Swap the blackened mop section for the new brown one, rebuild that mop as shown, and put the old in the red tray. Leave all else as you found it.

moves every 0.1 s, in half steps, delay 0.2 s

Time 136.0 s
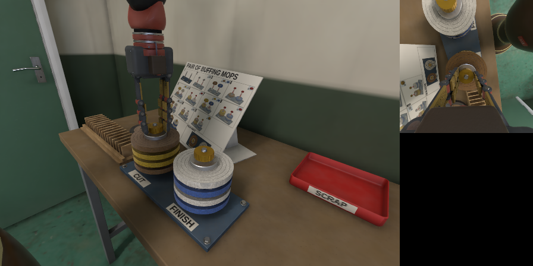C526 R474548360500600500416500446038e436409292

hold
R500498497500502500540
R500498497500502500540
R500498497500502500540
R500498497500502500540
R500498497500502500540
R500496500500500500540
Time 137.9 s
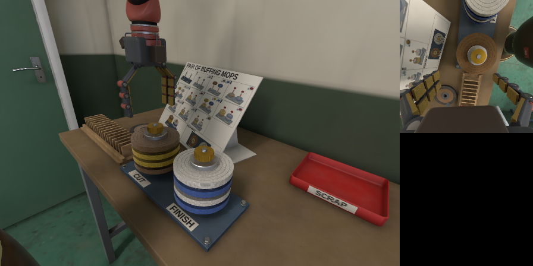C526 R468545377500600499451499413132e435411301

R460546595504424501500
R462546596502424501500
R462546596502424501500
R462546596503426500500
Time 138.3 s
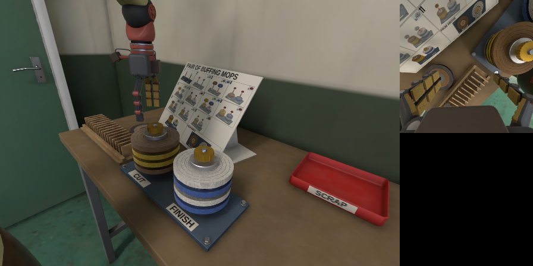C526 R460555396500600499503499400132e435421317

R462548593504426501500
R465548586504432501500
R476546560504450501500
R486538535504470501500
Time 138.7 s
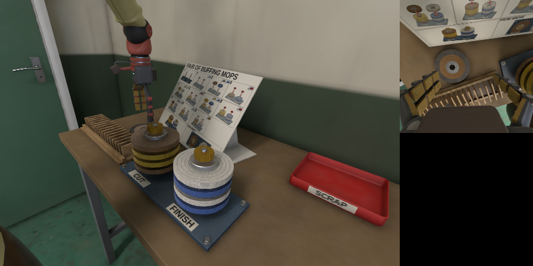C526 R452565416500600499553499415132e433433333

R496520515504486501500
R500506503
hold
hold
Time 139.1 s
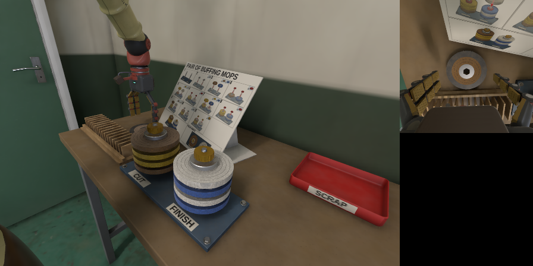C526 R449573425500600500573500432132e432441341

R501498498500500500500
hold
hold
hold
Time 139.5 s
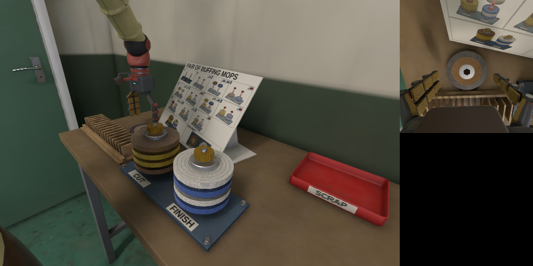C526 R449573425500600500573500432132e432441341

hold
hold
R503496497
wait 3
R503508497e503508518
R503522497
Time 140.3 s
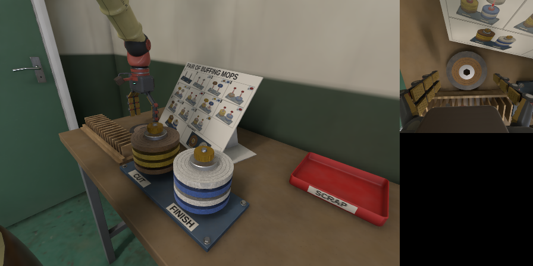C526 R449573425500600500573500432132e432441341

R504538498
R504546495
R503538497
R500524497
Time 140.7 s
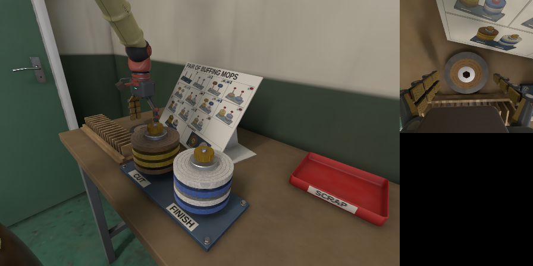C526 R449579425500600500573500432132e433443344

R500512497
R501504496
hold
hold
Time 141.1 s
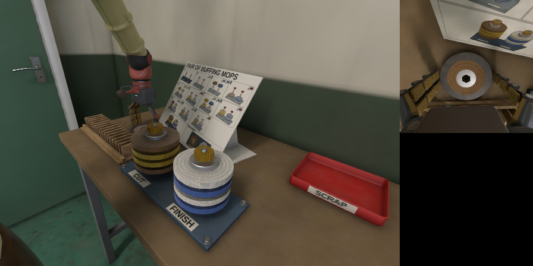C526 R449584425500600500573500432132e433446346

hold
hold
hold
R501498498500500500481
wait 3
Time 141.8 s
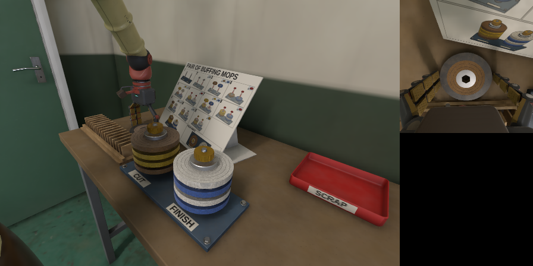C526 R449585425500600500573500432132e433447346

hold
hold
hold
hold
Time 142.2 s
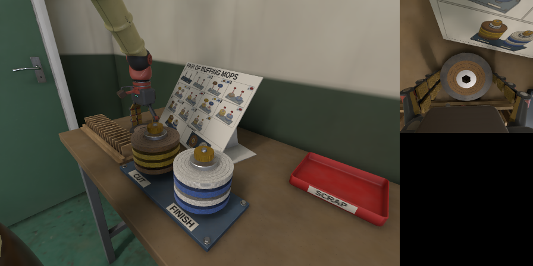C526 R449585425500600500573500432124e433447346

hold
hold
R500484497
R500464497
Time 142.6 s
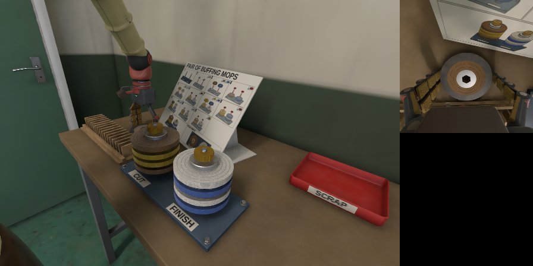C526 R449585425500600500573500432123e433447346

R505432494
R514404486
R529388472
R543390461
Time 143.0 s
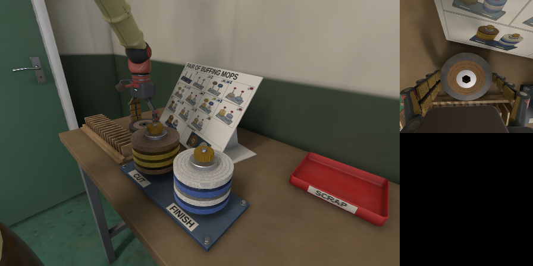C526 R450576425500600500573500432123e433443344

R556400448
R567408438
R572414432
R576418428
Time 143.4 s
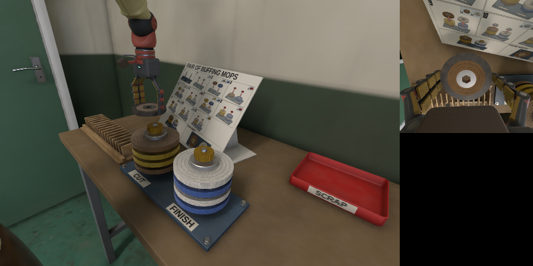C526 R458556416500600501573501432123e435429332

R580426423
R585438417
R589452412
R592466408
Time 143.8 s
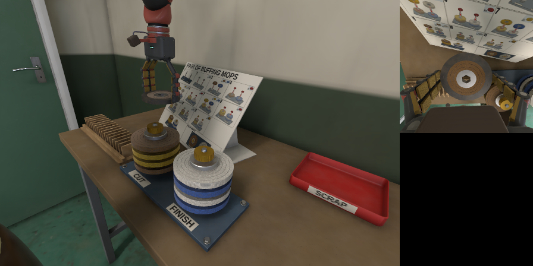C526 R473541402500600501573501432123e439419318

R595480402
R594490399
R596496398
R594498399
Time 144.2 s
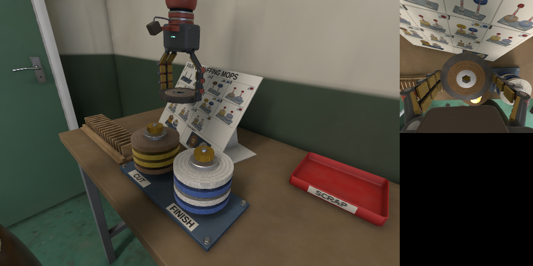C526 R491535384499600501573501432123e444413306

R598498402
R599500406
R606506414
R611512426
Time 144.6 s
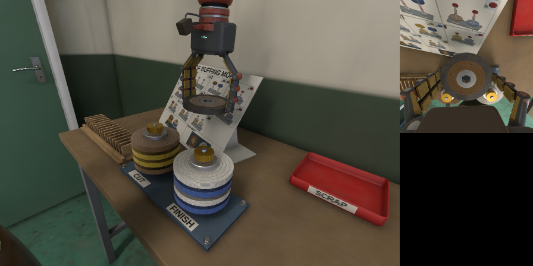C526 R510535364499600501573501432123e450411297

R617518441
R620524456
R621530470
R621532483
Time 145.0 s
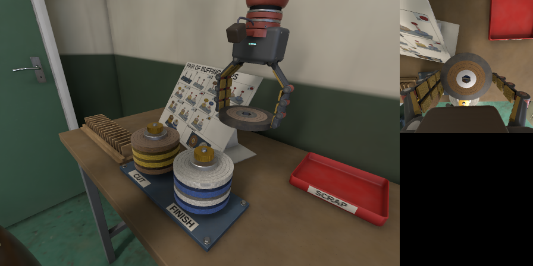C526 R532538350499600500573501432123e460414294

R620536496
R620538506
R618540512
R618540512
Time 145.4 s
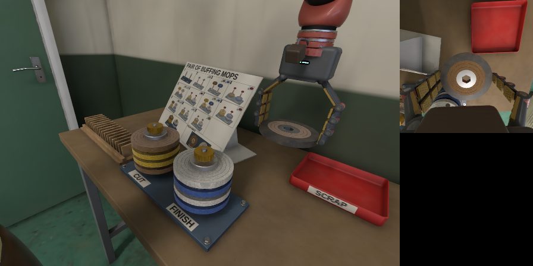C526 R557545348498600500573501432123e477424297

R618540512
R618540512
R612546512
R605554512
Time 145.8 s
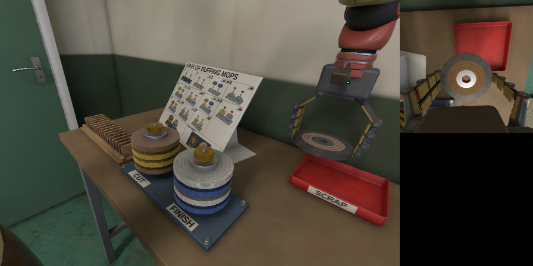C526 R580554350498600499573501432123e494441302

R580558507
R546552504
R516536500
R501516498
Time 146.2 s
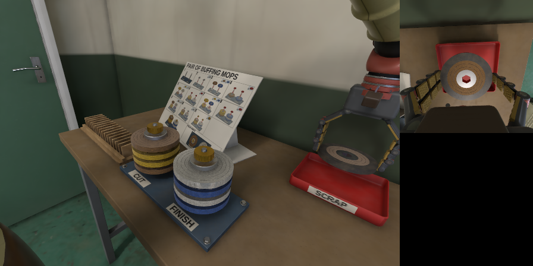C526 R600565352498600499573501432123e509464306

R497504497501500498500
hold
R498498499
hold
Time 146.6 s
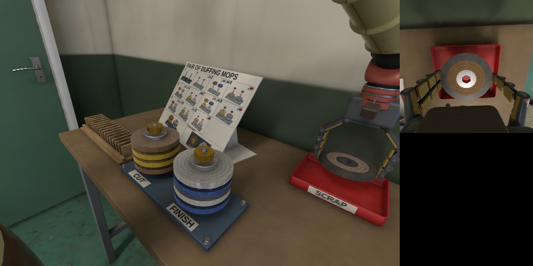C526 R601569352500600500573500432123e510469306

hold
hold
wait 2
R496496499
R493496499
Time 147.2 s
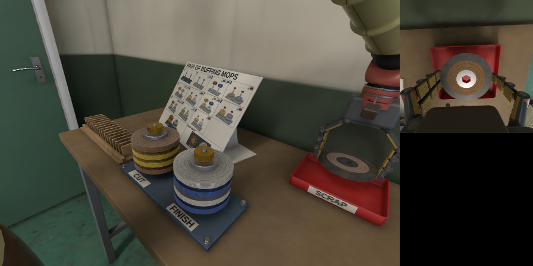C526 R601569352500600500573500432123e510469306

hold
hold
hold
R491510492
R486526488
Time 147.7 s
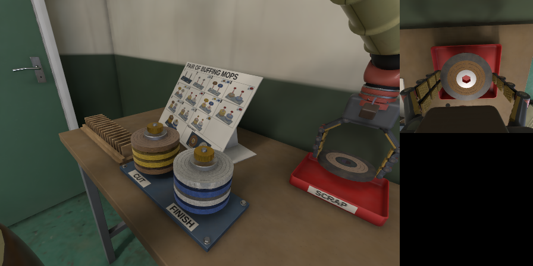C526 R600569352500600500573500432123e510469307

R486546486
R491550490
R492544494
R494530498
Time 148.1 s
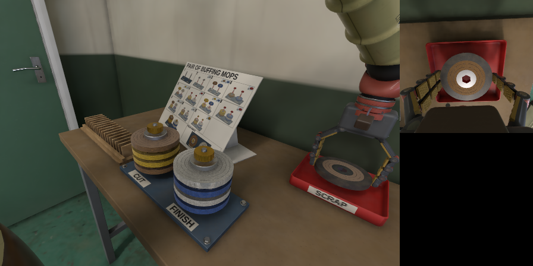C526 R599576351500600500573500432123e510469306

R494518498
R495514496
hold
R498498499
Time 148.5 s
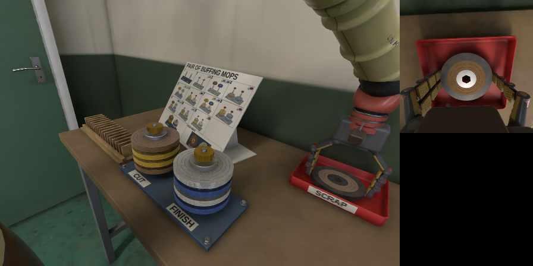C526 R598583350500600500573500432123e511473306

hold
hold
R496498499502500501515
hold
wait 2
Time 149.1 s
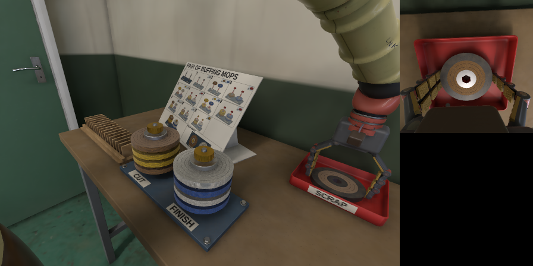C526 R598583350500600500573500431123e511473307

hold
hold
hold
R498492499
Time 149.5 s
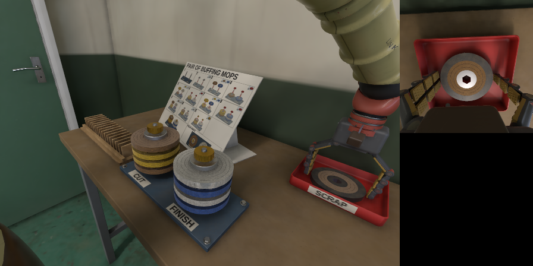C526 R598584350499600500573501432132e511473307

R498472499
R497446497
R494414495
R486396491
R476384488
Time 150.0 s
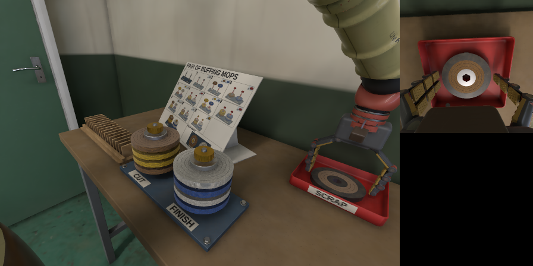C526 R598579350500600500573501432132e510471306

R464384481
R449392473
R439398467
R430406462
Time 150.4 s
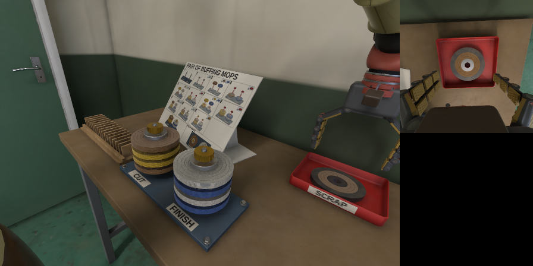C526 R594559348500600501573500432132e505455303

R428414461
R440432469499500502500
R457452477
R476474488
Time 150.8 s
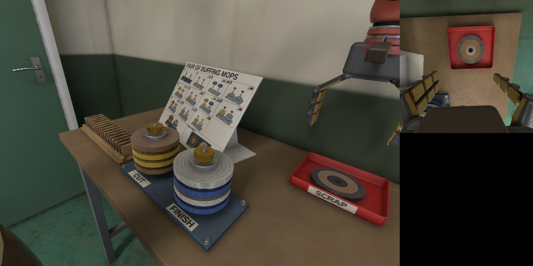C526 R582540342501600501573500432132e492435297

R489490494
R496496499
hold
hold
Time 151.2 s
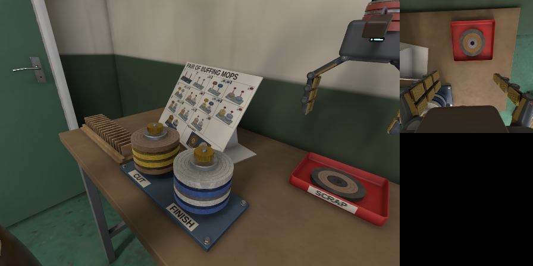C526 R576534339500600500573500432132e487429294

hold
hold
hold
hold
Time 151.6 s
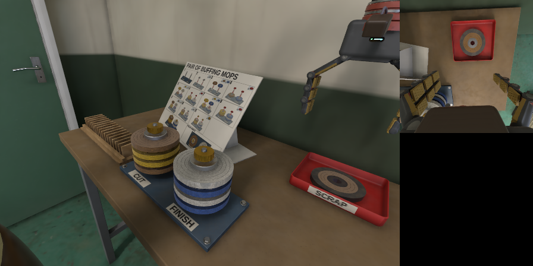C526 R576534339500600500573500432132e487429294

hold
R497496497
hold
hold
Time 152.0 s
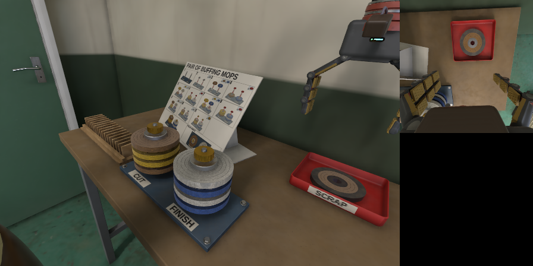C526 R576534339500600500573500432132e487429294

hold
hold
hold
hold
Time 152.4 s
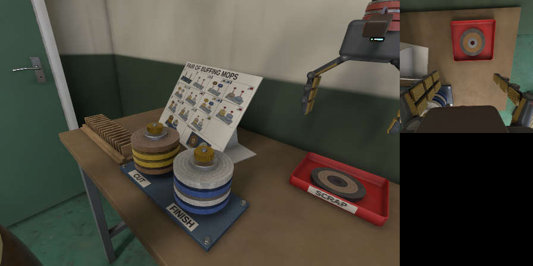C526 R576534339500600500573500432132e487429294

done
